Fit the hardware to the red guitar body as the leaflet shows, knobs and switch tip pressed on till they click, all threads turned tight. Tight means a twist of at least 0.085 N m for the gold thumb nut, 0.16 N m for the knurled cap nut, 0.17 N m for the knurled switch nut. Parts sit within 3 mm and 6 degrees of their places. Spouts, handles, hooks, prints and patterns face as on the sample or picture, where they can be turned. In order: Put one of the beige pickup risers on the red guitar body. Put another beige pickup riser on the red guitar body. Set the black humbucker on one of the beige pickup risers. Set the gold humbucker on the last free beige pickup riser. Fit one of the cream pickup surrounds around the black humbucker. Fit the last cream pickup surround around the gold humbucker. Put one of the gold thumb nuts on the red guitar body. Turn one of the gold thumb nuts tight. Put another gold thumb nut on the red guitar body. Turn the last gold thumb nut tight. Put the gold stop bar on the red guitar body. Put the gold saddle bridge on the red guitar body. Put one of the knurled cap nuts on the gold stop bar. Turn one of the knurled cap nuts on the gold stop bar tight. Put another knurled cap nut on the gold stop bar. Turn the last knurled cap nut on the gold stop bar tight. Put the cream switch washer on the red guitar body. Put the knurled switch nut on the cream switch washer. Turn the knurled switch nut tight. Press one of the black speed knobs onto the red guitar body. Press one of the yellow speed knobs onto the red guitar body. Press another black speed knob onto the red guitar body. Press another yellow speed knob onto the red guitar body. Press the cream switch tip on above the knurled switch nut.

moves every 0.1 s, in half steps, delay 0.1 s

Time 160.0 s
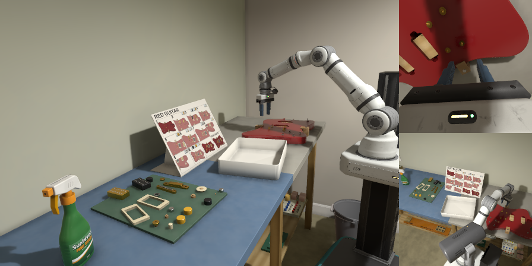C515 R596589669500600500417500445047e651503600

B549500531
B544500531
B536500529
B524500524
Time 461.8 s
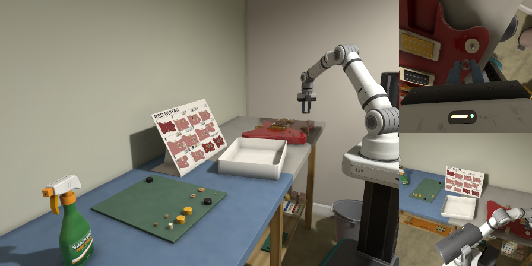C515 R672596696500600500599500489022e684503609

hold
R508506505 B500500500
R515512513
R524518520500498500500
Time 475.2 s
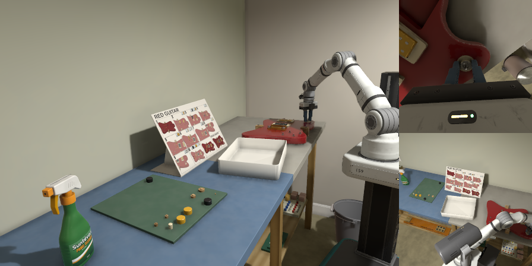C515 R678610701500600500595500530026e686511617

R500498500500410500500
R500498500500386500500
R500498500500380500500
R500500498500380500500
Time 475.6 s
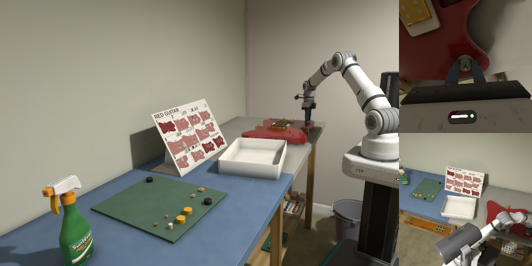C515 R678610701500600500560500580026e686511617

R500500498500380500500
R498500500500380500500
R500500500500380500500
R500500500500382500500
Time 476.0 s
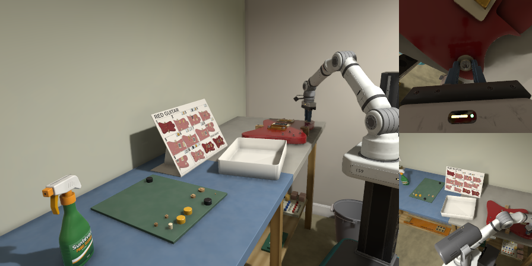C515 R678610701500600500480500598026e686511617

R500500500500382500500
R500498500500380500500
R500500500500380498500
R500500500500380498500
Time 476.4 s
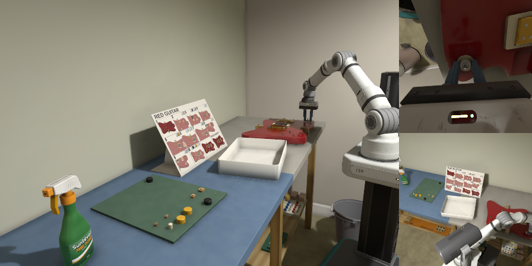C515 R678610701500600500414500551026e686511617

R498500498500380500500
R500500500500380500500
R500498500500382500500
R500500500500382500500
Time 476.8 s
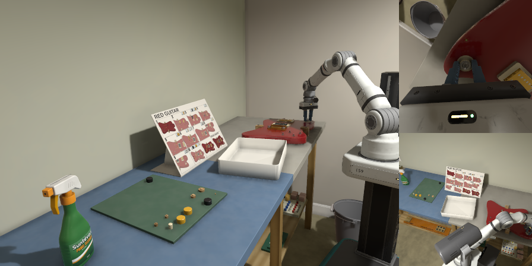C515 R678610701500600500405500469026e686511617

R500500500500380500500
R500500500500380500500
R500500500500380500500
R500500498500380498500
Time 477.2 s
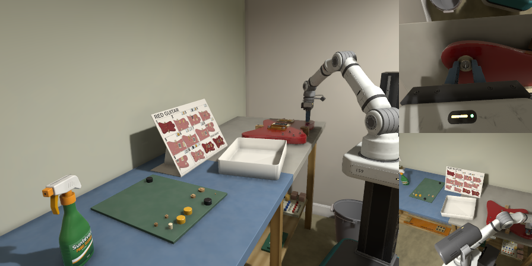C515 R678610701500600500459500409026e686511617

R500498498500380498500
R498498500500380500500
R500500500500380500500
R500500500500382500500
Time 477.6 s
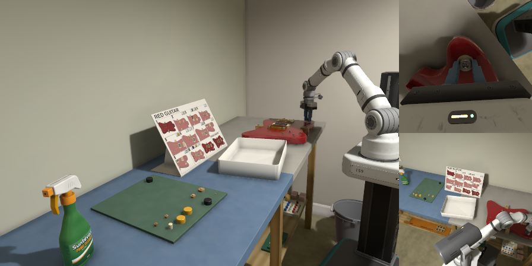C515 R678610701500600500541500409026e686511617

R500498500500382500500
R500500500500380500500
R500500500500388500500
R500500500500426500500
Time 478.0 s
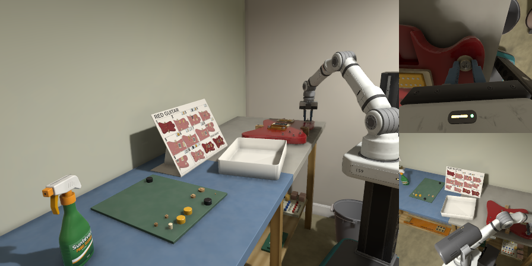C515 R678610701500600500595500469026e686511617

R500498500500470500487
R500500498
hold
hold
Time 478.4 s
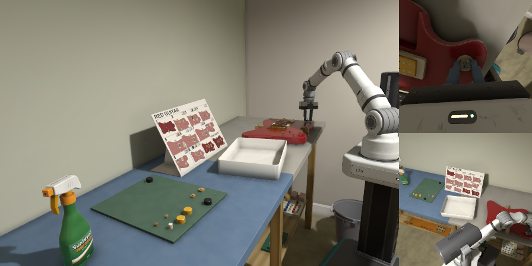C515 R678610701500600500600500491023e686511617

hold
hold
R500500500500508500500
R500500500500546500500
R500500500500590500500
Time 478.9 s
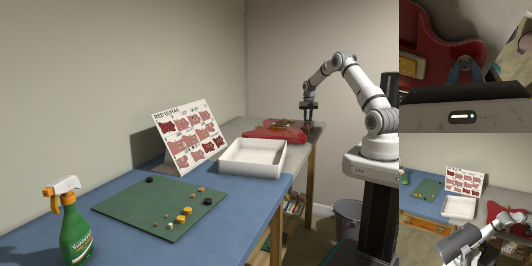C515 R678610701500600500599500489022e686511617

R500500500500614500500
R500500500500618500500
R500500500500620500500
R500500500500620500500
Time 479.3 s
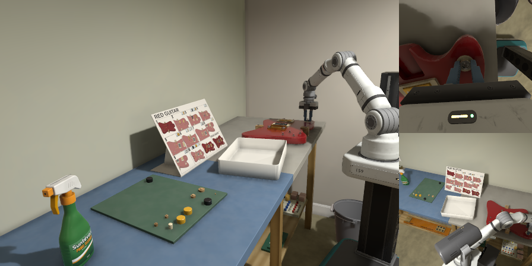C515 R678610701500600500569500427022e686511617

R500500500500620500500
R500500500500620500500
R500500500500620500500
R500500500500620500500
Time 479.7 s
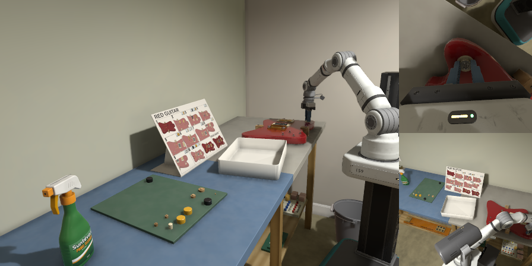C515 R678610701500600500491500400022e686511617

R500500500500618500500
R500500500500618500500
R500500500500620500500
R500500500500620500500
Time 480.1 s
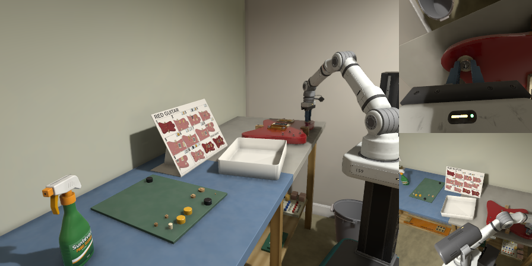C515 R678610701500600500420500439022e686511617

R500500500500620500500
R500500500500620500500
R500500500500620500500
R500500500500620500500
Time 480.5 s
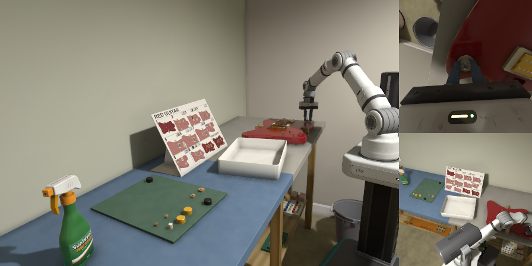C515 R678610701500600500402500519022e686511617

R500500500500620500500
R500500500500620500500
R500500500500618500500
R500500500500618500500
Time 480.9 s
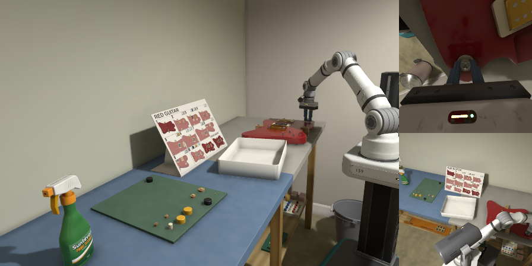C515 R678610701500600500449500586022e686511617

R500500500500620500500
R500500500500620500500
R500500500500620500500
R500500500500620500500
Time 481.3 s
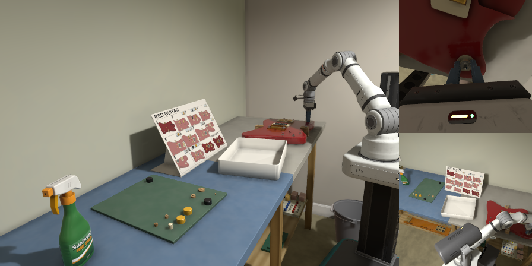C515 R678610701500600500530500595022e686511617

R500500500500620500500
R500500500500612500500
R500500500500572500500
R500500500500530500500
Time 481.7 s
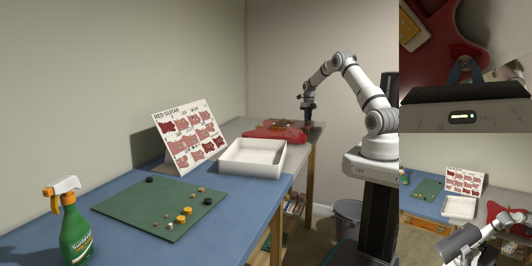C515 R678610701500600500590500543022e686511617

hold
hold
R500500500500500500510
R500500500500500500505
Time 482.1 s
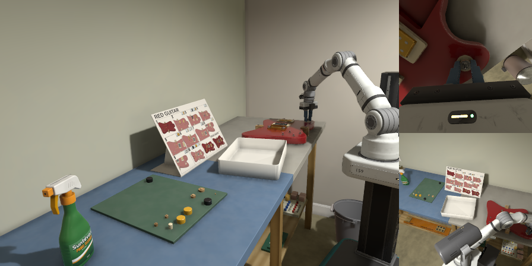C515 R678610701500600500595500530022e686511617

hold
hold
R498500500500492500500
R498500498500456500500
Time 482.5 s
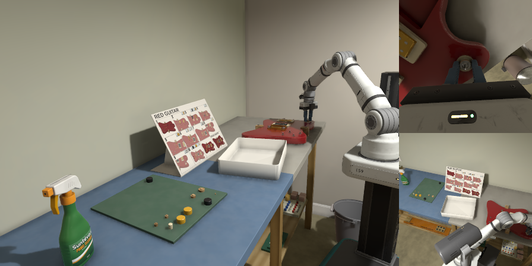C515 R678610701500600500595500531027e686511617

R500500498500416500500
R500498500500394500500
R500498500500388500500
R500500500500388500500
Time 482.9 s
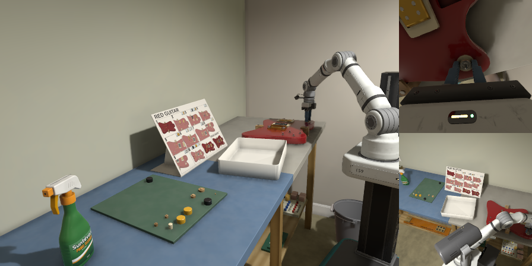C515 R678610701500600500563500578027e686511617

R500500500500388500500
R500500500500388500500
R500500500500396500500
R500500500500432500500
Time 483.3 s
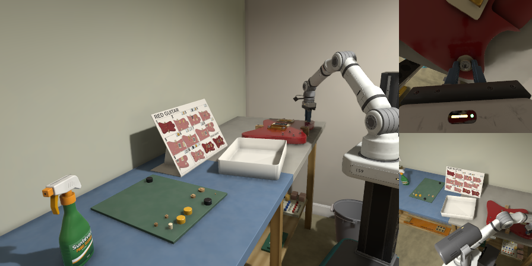C515 R678610701500600500489500599027e686511617

R500498500500472500486
hold
hold
hold
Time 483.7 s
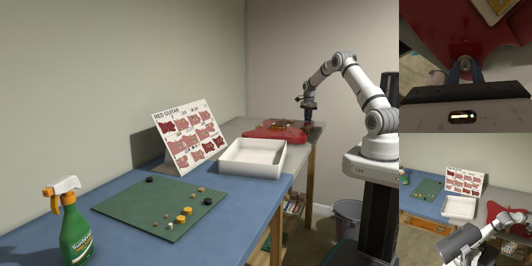C515 R678610701500600500469500595023e686511617

R500500500500506500500
R500500500500540500500
R500500500500576500500
R500500500500596500500
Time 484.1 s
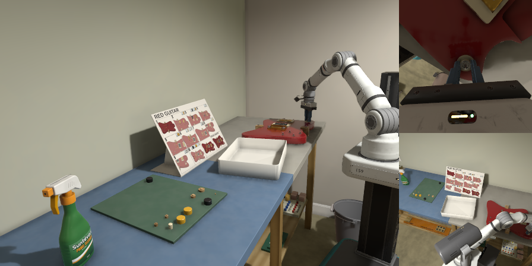C515 R678610701500600500485500599022e686511617

R500500500500600500500
R500500500500602500500
R500500500500596500500
R500500500500564500500
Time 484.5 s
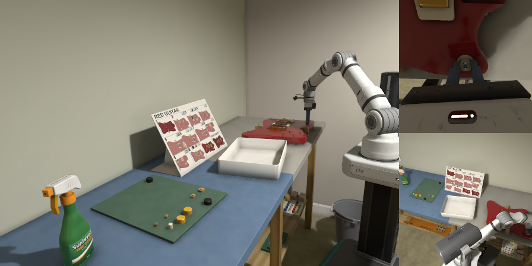C515 R678610701500600500551500586023e686511617

R500500500500528500500
hold
hold
hold
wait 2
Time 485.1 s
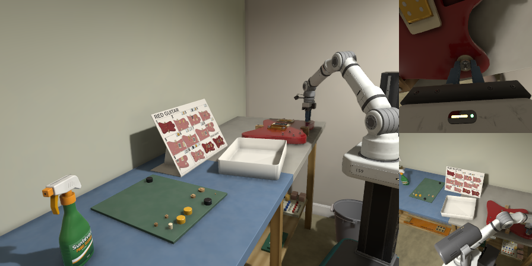C515 R678610701500600500566500575022e686511617

hold
hold
R500500500500502500510
R500500500500502500506
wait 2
R500500500
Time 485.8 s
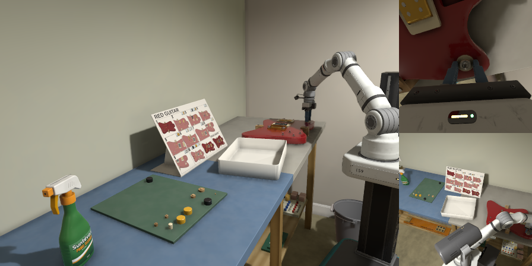C515 R678610701500600500566500575029e686511617

hold
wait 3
R500482500
R496460498500496500500
R479440489500480500500
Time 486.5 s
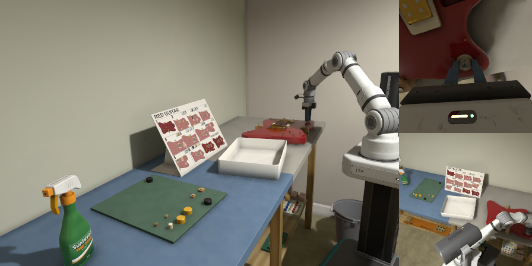C515 R678608701500600500566500575028e686511617

R456432479500460500500
R427434467500442500500
R405442455500434500508
R390456448500430500500
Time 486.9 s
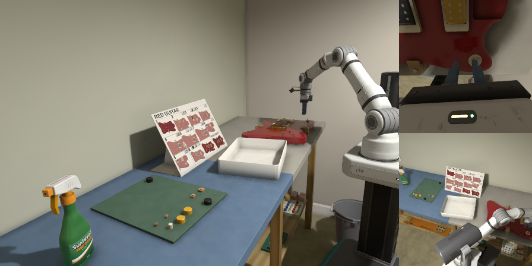C515 R667595696500600500541500591028e683505611

R386466446500430500500
R386472446500430500500
R384476446500430500500
R382484446498430500500
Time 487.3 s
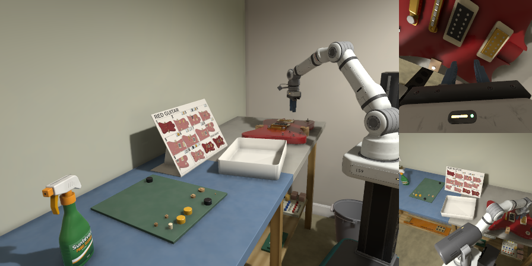C515 R644588685500600500492500600036e674499603

R382492446498430500500
R382500446500430500500
R382506444500432502500
R382510444500432502500
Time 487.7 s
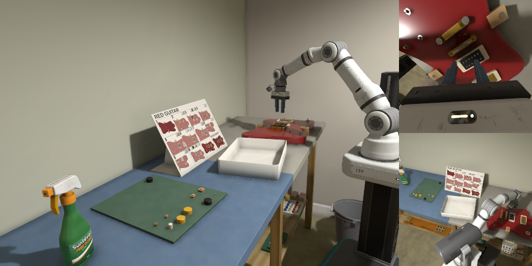C515 R620587675501600500445500584036e664498598

R384514446498432500500
R390514450498434500500
R401514455500440500500
R421510464500452502500
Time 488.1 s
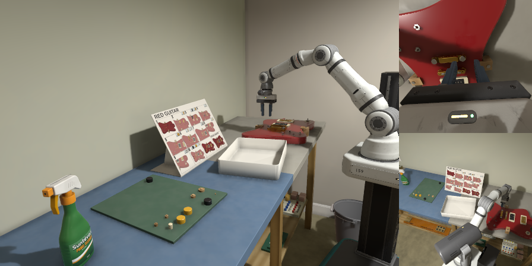C515 R597590664501600500413501549036e652502595

R442508472500466502500
R467504484500482502500
R488502495500492500500
hold
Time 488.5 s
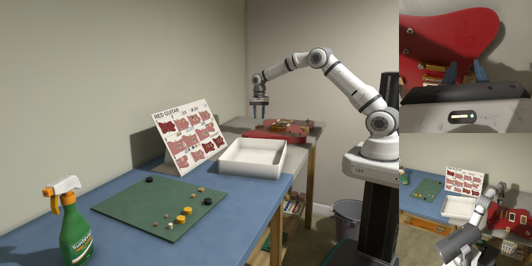C515 R586591659500600500405500530036e646505593

hold
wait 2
B501500500
B505500501
B510500502
